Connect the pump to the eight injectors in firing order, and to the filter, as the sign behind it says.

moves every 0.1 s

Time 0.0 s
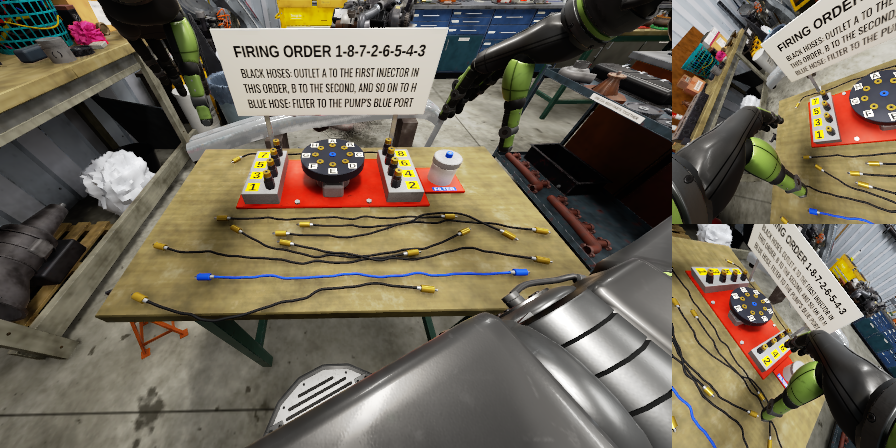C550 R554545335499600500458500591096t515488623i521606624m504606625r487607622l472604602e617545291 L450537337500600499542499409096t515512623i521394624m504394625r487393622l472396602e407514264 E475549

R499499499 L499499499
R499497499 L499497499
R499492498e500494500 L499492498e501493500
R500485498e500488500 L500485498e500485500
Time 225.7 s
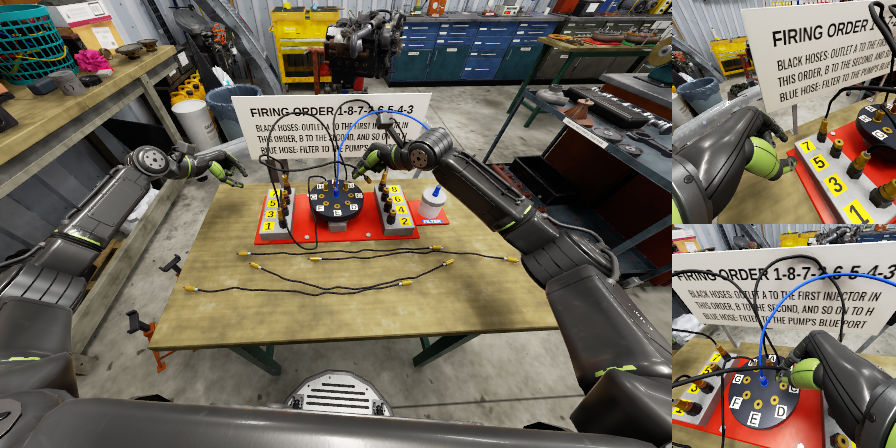C550 R513599376436577504507500600000t513541626i517549625m506545563r490543556l478542551e593582293 L428608380555583510493517402014t515474624i515432626m506457574r490460566l479461560e387584279 E503549

L494475455498493502500e466477461
L503476454498493501500
L511475456498493501500
L518475458497493502500
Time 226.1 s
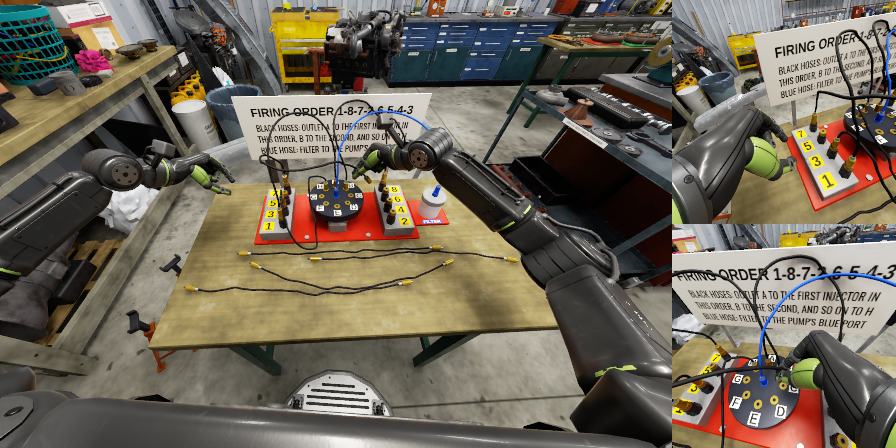C550 R513599376436577504507500600000t513541626i517549625m506545563r490543556l478542551e593582294 L429598361552584514504514401014t515474624i515432626m506457574r490460566l479461560e374573262 E503549

L524474461497493502500
L528473464497492502500
L532472468496491502500
L536471474496491502500
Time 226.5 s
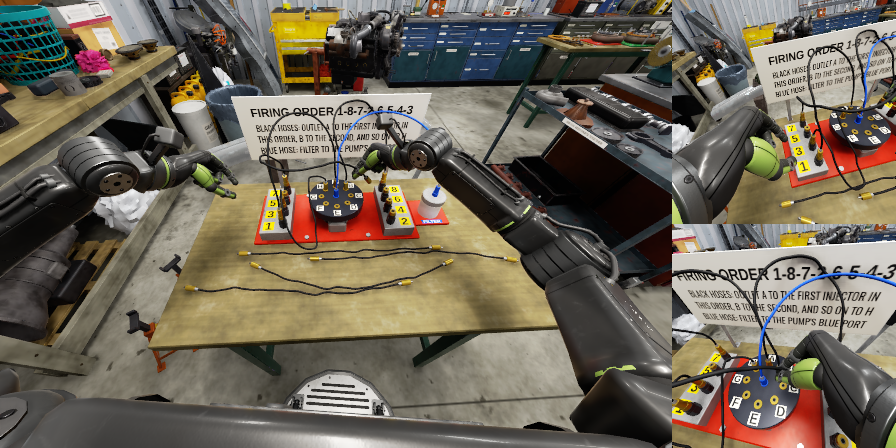C550 R513599376436577504507500600000t513541626i517549625m506545563r490543556l478542551e593582294 L441587346547587516516509402014t515474624i515432626m506457574r490460566l479461560e371567259 E503549

L540471480497491502500
L543472486497491502500
L546475493497491502500
L548479501497493502500
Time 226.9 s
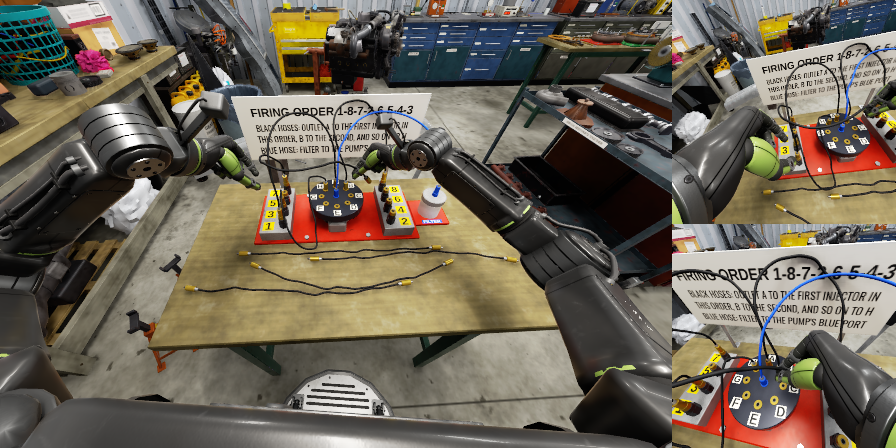C550 R513599376436577504507500600000t513541626i517549625m506545563r490543556l478542551e592582294 L460576342542589519529506405014t515474624i515432626m506457574r490460566l479461560e382572279 E503549

L548484509498494502500e549494556
L545490515498495501500e547492545
L539494517499497501500e540494533
L531497516
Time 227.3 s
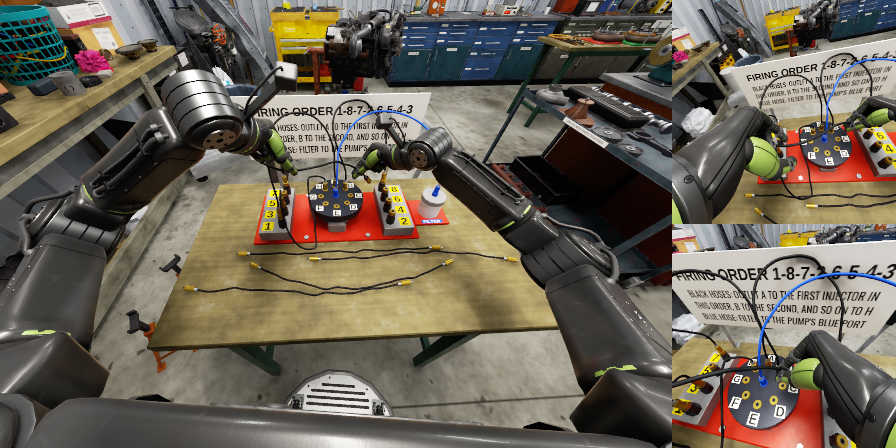C550 R513599376436577504507500600000t513541626i517549625m506545563r490543556l478542551e592582293 L476572348539590519534505406014t515474624i515432626m506457574r490460566l479461560e401569299 E503549

L523499514500499500500
L516500511
L512499508
L509499506
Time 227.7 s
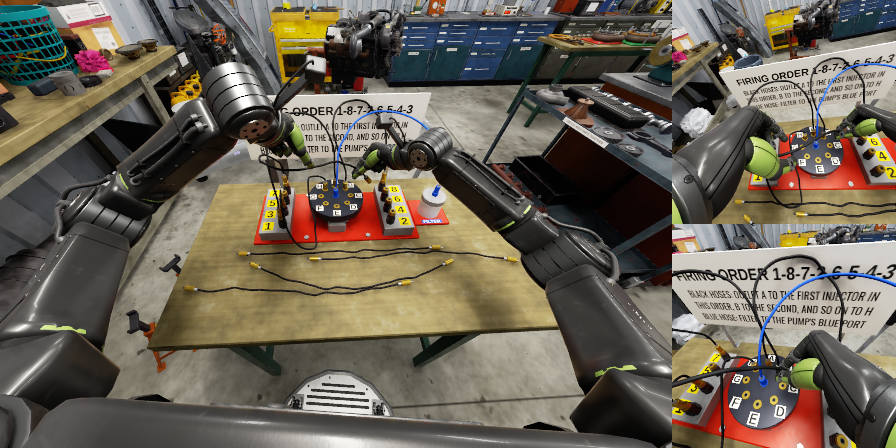C550 R513599376436577504507500600000t513541626i517549625m506545563r490543556l478542551e592582294 L484572354538590519535505407014t515474624i515432626m506457574r490460566l479461560e410568304 E503549

L506499504
L503499501
hold
hold
hold
